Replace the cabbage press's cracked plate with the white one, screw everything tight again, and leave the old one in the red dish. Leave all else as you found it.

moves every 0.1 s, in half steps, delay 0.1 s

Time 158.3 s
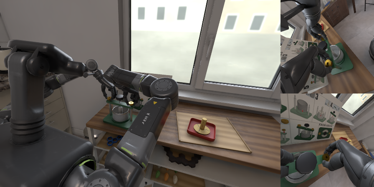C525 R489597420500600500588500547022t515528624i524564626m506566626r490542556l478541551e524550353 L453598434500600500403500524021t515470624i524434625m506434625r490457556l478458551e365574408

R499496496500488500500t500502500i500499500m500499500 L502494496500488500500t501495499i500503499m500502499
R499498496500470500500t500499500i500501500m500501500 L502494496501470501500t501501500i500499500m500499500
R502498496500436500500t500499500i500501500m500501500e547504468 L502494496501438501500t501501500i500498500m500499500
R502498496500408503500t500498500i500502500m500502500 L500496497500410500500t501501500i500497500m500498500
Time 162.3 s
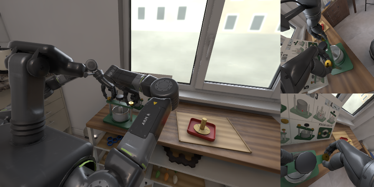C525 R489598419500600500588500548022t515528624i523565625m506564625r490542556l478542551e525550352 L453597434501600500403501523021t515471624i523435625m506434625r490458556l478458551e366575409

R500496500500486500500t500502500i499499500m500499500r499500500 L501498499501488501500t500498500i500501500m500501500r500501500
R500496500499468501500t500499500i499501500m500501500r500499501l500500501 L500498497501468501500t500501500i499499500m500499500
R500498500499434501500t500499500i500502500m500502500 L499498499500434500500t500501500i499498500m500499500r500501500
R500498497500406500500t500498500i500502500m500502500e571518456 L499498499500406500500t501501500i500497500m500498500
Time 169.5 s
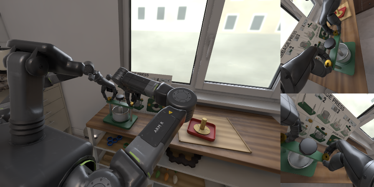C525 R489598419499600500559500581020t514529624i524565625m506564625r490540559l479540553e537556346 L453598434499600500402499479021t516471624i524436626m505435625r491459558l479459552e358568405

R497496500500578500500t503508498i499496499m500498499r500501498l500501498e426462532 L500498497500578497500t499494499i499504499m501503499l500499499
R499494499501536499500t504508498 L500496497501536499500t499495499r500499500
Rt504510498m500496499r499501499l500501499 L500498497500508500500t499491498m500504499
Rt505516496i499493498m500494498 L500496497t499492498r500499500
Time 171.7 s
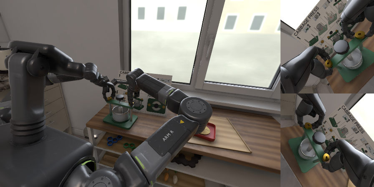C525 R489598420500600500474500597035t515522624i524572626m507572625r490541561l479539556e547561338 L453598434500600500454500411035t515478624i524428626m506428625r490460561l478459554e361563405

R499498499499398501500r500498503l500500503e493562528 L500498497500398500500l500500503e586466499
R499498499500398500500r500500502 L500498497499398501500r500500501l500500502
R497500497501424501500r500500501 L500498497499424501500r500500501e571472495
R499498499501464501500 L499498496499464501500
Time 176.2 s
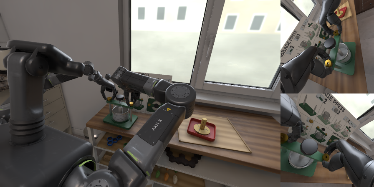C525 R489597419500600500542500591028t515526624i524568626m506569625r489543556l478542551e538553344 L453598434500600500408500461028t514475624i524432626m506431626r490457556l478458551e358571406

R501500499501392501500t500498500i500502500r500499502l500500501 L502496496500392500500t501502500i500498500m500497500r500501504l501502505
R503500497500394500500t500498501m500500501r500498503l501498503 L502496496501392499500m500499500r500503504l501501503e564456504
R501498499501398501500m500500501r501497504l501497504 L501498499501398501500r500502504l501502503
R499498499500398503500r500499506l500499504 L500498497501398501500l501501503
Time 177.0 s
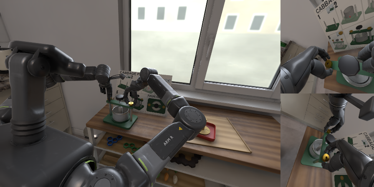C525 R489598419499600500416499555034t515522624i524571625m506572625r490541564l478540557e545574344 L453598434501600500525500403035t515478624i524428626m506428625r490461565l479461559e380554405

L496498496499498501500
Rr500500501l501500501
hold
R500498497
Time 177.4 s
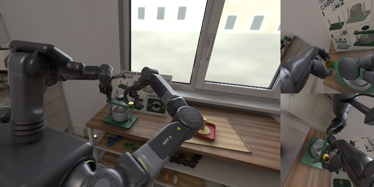C525 R489597419499600500414499550034t515522624i524571625m506572625r490540566l479539559e545574344 L453598434500600501532501405035t515478624i524428626m506428625r490460566l478461559e382553405

hold
Rt500505500i500495500m500495500 L500498497500502500500t500496501i500506500m500504501
R499498499501502499500 L499498499500504500500
R499498499500504497500t500505500i500495500m500495500 L499498499500506500500t500496500i499506499m500505500
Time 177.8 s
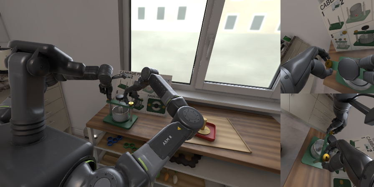C525 R489598419499600500414499550032t515523624i524570625m506571625r490540566l479539559e545574344 L453598434500600500531500405033t515477624i524430626m506429625r490460566l478461559e382553405

R499498499499506499500t501505499i499498500m500498499 L499498499500506500500i499502499m500501499
R499498499500528500500t502520494i498491498m500491497r500500498l500500498 L499498499500526500500t501489497i499507498m500505498r500500499l501500499
R499498499500566500500t503531488i498486495m499486494r500500497 L499498499500564500500t502480494i499511497m500509497r500500497l501500497
R497496497500594500500t503529489m499488495r500500497l501500497 L497498497500594500500t502479494i499511497m500509497e415526502
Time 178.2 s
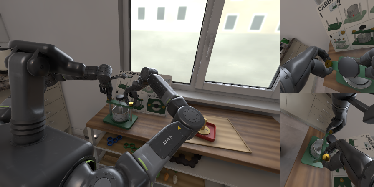C525 R489598419500600500418500557023t515528624i523566625m506566625r490540566l479539559e546573343 L453598434499600500523500403024t515473624i524435625m506433625r490460566l479461559e380554405

R496496498500602500500t504529489i498484495m500486495r500500497 L496496498499604499500t502477492i498512496m500509496r500500497l501500497
R497496497500606500500t505530488i498484495m500485494r500500497l501501498 L497496500499606499500t501475491i498513496m500511496r500500497e418536497
R499496499500606500500r500500497l500500498 L499498499500606497500t501474490i498514495l500500498
R499496499500606500500t504526491i498487496m499488495r500500497l500500498 L499496499501606499500t501472489i498516495m499513495r500500497l500500498
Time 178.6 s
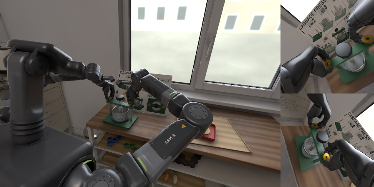C525 R489598419500600499473501596020t514530624i524565625m506565625r490540562l479540556e548565339 L453598434499600499456499410020t516471624i524436625m506435624r490460562l479461556e364559405

R497496500500606500500t503520494i498490497m500491497l500500498e446454539 L497496500501608499500l500500498
R499496499500604500500t503517495i498492498m500493498r500501497l500501498 L497496500499604499500t502476491i497513496m500512495r500499497l500499498
R499496499499608499500t503514496i498493498m500494498l500501498e423462552 L500496500499606499500t501480494i497511497m500509497l500499498e522550515
R499498499499610499500t503511497i499494498m500495498e411464554 L500496500499608499500t500484495i498509497m500508497
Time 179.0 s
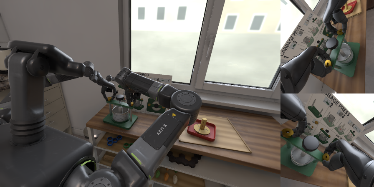C525 R489598419499600500544500590021t514529624i524565625m506565625r490540559l479540553e539557345 L453598434499600500407499464020t516470624i524436625m506435625r490460559l479460553e357568405

R500496497499594499500t502510497m500496498r500501499l500501499e418462540 L500496500500594497500t500487496i499508498m500506498r500499499l500499499
R500496497499552499500t502511497l500501499 L501496499500554497500t499489497i499507498m500505498e536522510
R500496497499518499500t502515496i499492498m500494498r499501499 L500496497500518500500t499490497m500504498r499499499l500499499
Rt503522493i498489497m500490496r499501499 Lr499499499
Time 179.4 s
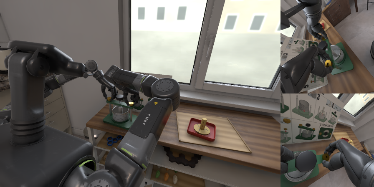C525 R489598419500600500587500549022t514528624i524565625m506565625r490542557l478541551e525550352 L453598434501600500403501523021t516471624i524436625m506435625r490459557l478459551e365575408

Rt504523492 Lt499487496i499508498m500506498
Ri498488496m500489496r500501499 Lt500483495i499510497m500508497r500499499
Rt504522493m500490496 Lt500481494i498511497m500509497
Rt503520494i498489497 Lt499487497i498508498m500506498
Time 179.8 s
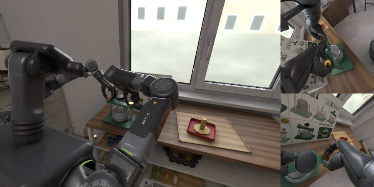C525 R489598419500600500588500548021t514529624i524565625m506565625r490542556l478542551e524550352 L453598434500600500403500524021t516471624i524436625m506434625r490458556l478458551e366575408

Rm499491497 Lt499488497
Rt503518495i498491498m499492498 L501494499t499489497i499507498m500505498
Rt503516496m500493498 Lt499490497
Rt503514497i499492498m500494498
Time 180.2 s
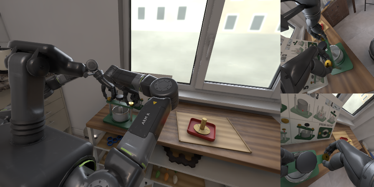C525 R489598419500600500588500548021t514529624i524565626m506565625r490543556l478542551e524550352 L453598434500600500403500523021t516472624i524436626m506434625r490457556l478458551e366575409

Rt503511497i499494498m500495498 Lt499488497
Rt502508498i499495499m500496499 L500496497500498500500t500490498i499506499m500504499
R500496497501490501500t500503499i500498499m500499499 L500496497500490500500t500496499i500502499m500502499
R500496497501476501500t499500500i500501500m500501500 L500496497500476500500t500501500i500499500m500499500
R500498497500444500500t500499500m500501500 L500496497501444501500t500501500i500499500m500499500
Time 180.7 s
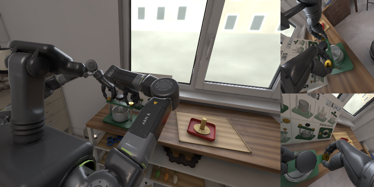C525 R489598419500600500586500552023t515528624i524566626m506565625r490543556l478542551e525550352 L453598434500600500402500519022t515472624i525436626m507434625r490457556l478458551e365575408

R500498497500414500500t500499500i500501500m500502500e567516460 L499496499501412501500t500502500i500498500m500498500
R500498497500396500500t500498500i500502500m500502500 L500498497500398500500t500502500i500498500m500498500
R500498497501394501500t500495500i500505500m500504500r500500501l500500501e576536449 L500498497501394499500t500505500i499495500m500496500r500500501l500500501
R501502499501394501500m500504500r500499504l500498504 L502500496501394499500i499494499m500497500r500500503l500501504
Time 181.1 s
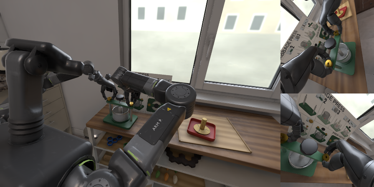C525 R489597419500600500541500591028t515526625i524568626m506568626r490543556l478542551e536553345 L453598434499600500408499460028t515475624i525433626m507431625r490457556l478458551e358570406

R501500499501394501500l500499503 L501496499500392500500i499496500r500503505l501503504
R503496497500392500500r500498506l501498505e539550478 L503496497500392500500i500499500r500502506l500501504e551456502
R503496497500396500500r500500504l500500503 L503496497500396500500r500501503l500500503
R501498499500398503500r500500503l500500503 L500496497500398500500r500500502l500500503
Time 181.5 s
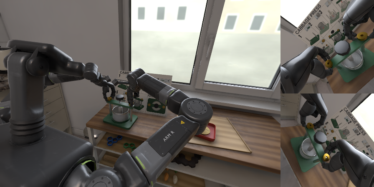C525 R489598419501600500469501595035t515522625i524572626m506572626r490541562l478540556e547562338 L453598434500600500459500409035t515478624i524428626m507429625r490460562l478460555e362563405

R499498499500398503500r500500502l500500502e489564532 L500498497500396500500r500500502e589466500
R499498499501402501500r500500502 L500498497501402501500l501500502e588452492
R499500499501436501500r500500502l501500501 L500496497500436503500r500500502
Rl501500501 Lr500500502l501500501
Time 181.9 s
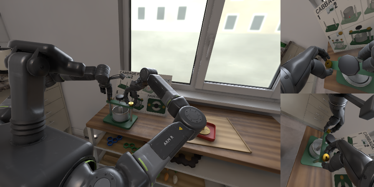C525 R489598419500600500416500554035t515522625i524572626m506572626r490541564l478540558e546573343 L453598434500600501526501403035t515478624i524428626m507429625r490460564l478461558e378555405

R497496497r500499501 Lr500500502
Rr500499501l500499501 L497498497500500500500
Ll500500501
hold
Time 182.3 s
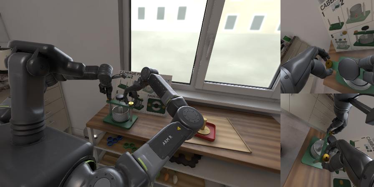C525 R489598419499600500414499550035t515522625i524572626m506572626r490540566l478539560e545574344 L453597434500600500531500405035t515478624i524428626m507429625r490460566l479461559e382553405

hold
R499498499500498500500
R499498499 L497500497
hold
hold
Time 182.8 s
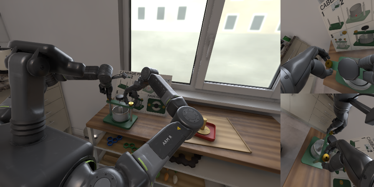C525 R489598419499600500413499550035t515522625i524572626m506572626r490540566l478539560e545574345 L453598434500600500531500405035t515478624i524428626m507429625r490460566l479461560e382553405

hold
R499498499500504500500t500503500i500496500m500497500 L499498499500502500500t500497500i500503500m500502500
R499498499500506500500t500506500i500494500m500494500 L499498499500504500500t500495500i500506500m500505500
R500498497501506499500i500494500 L499498499500506500500t500495500
R499498499501512499500t500505500i500495500m500495500 L500498497500512500500t500496500i500505500m500505500e492498500
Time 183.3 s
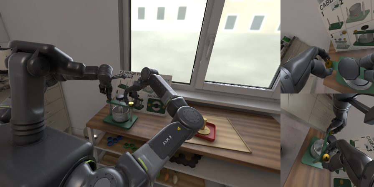C525 R489598419499600500414499552029t515525625i524569626m506569626r490540566l478539560e545574344 L453598434500600500530500405030t515476624i524431626m507431625r490460566l479461560e381553405

R499498499500544500500t501510497i499495498m500496498r500500499l501500499 L500498497500544500500t500496499i499503499m500502499
R499498499499578499500t502521493i498490497m500491496r500500497l501500497 L499496499500578500500t502479494i498511497m499509497r500500498l500500498
R499498499500598500500t503524491i498489496m500489495 L497498497500598500500t504466485i497518493m499516492r500500497e416526501
R499496499500602500500t503523492r500500497l501500497 L499496499501602499500t504465484i498520493m499516493r500500497l501500497
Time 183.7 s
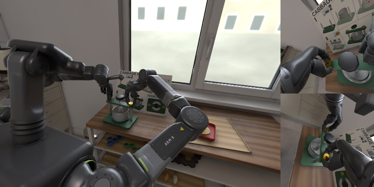C525 R489598419500600500433500574022t514529624i524565625m506566625r490540565l479539558e548571341 L453598434499600500501500400022t515472624i523434625m506435625r490460566l479461559e374555405

R499496499501602501500t503524491i498488496m499488495r500500497l501501497 L499496499499604499500t503467486r500500497
R499496499500606500500r500500497e470450517 L499496499499606499500t502470488m500514495r500500497l501499498
R499496499500606500500t503522493i498490497m499489496r500500497l500500498 L499496499500606500500t502475491i497515496m500511496r500500497l501500498
R499496499500606500500t503520493m500490496r500500497l500500498 L500496497501604499500t502480493i497513496m500509497r500500497l500500498
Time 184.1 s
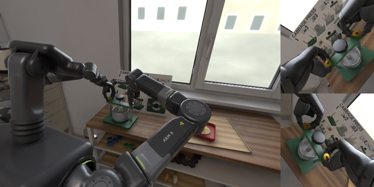C525 R489598419500600500498500600021t515529624i524564625m506566625r490540561l479540555e546562340 L453598434499600499434499425019t515470624i525435625m506436624r490460562l479460556e359562404

R499496499500606500500t502519494i499491497m500491496l500500498e432458547 L500496497501604499500t501487496i498509497m500506498l500500498
R501496499500608500500t502517495i499492498m500492497r500501498l500501498 L500496497500606500500t501491498i499507498m501504499r500499497l500500498e537552520
R500496497499608499500t502515495i499493498m500493497e412464549 L500498497500608500500t501494499i499506499m501502499l500499498
R500496497499578499500i499494498r500501499l500501499e431472534 L500498497499580499500t501493498i499507498m500503498l500499498
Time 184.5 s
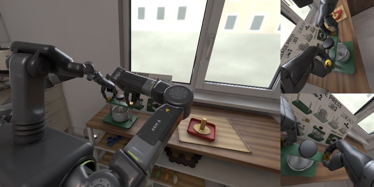C525 R489598420499600500566500575021t514529624i524564625m506566625r490540558l479540552e533554348 L453598434499600500401499488021t515471624i524434625m506435625r490460559l479460553e360572407

R500496497500536500500r499501499l500501499 Lm500503499r499499499
R502494496t503518495i499492498m500491497 L500496494501508501500t500491498m500504499l500499499
Rt503524491i498489496m500488495r500501499l500501500 Lt501486496i499510497m500506498r500499499
Rt503525491r500502499 Lt502479493i498513496m500510496r500498499
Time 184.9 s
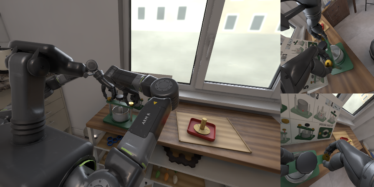C525 R489598420500600501588500548021t514529624i524564625m506566625r490541557l478541551e525550352 L453598434500600500403500523022t515472624i524434625m506435625r490458557l478459552e366575408

Rt503526491i498487496m499487495 L499496496500500500500
hold
R500492494t503525491i499488496 Lt503481494
Rt503522493i499490497m500489496
